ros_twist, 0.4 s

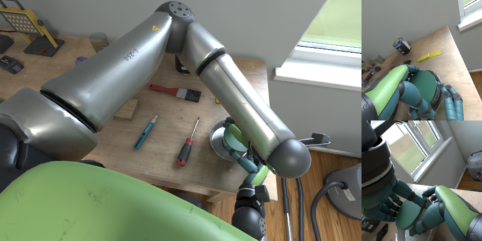R 376 -57 933, 69 68 -26, 69 -72 -6, 86, tips 14 -7 124, 21 88 126, 3 98 125, -13 89 121, -28 88 109. L 388 -43 948, 10 -1 -100, -76 -65 -7, 96, tips 15 14 122, 21 -110 122, 4 -106 125, -13 -102 121, -28 -97 106. Camera 109 30 1434, 44 23 -87, 46 -89 0

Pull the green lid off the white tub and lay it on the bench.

right_twist: {linear: {x: 0.000, y: 0.000, z: 0.000}, angular: {x: 0.00, y: 0.00, z: 0.00}}
right_gripper: {position: 0.070}
right_thumb: {thumb_x: 0.000, thumb_y: 0.000, thumb_z: 0.000}
right_index: {index_x: 0.000, index_y: 0.000, index_z: 0.000}
right_middle: {middle_x: 0.000, middle_y: 0.000, middle_z: 0.000}
right_ring: {ring_x: 0.000, ring_y: 0.000, ring_z: 0.000}
right_little: {little_x: 0.000, little_y: 0.000, little_z: 0.000}
left_twist: {linear: {x: 0.001, y: -0.001, z: -0.003}, angular: {x: 0.00, y: 0.00, z: 0.00}}
left_gripper: {position: 0.080}
left_thumb: {thumb_x: 0.001, thumb_y: -0.090, thumb_z: -0.002}
left_index: {index_x: -0.002, index_y: 0.056, index_z: 0.010}
left_middle: {middle_x: 0.002, middle_y: 0.034, middle_z: -0.002}
left_ring: {ring_x: 0.002, ring_y: 0.021, ring_z: 0.002}
left_little: {little_x: 0.000, little_y: 0.005, little_z: 0.003}
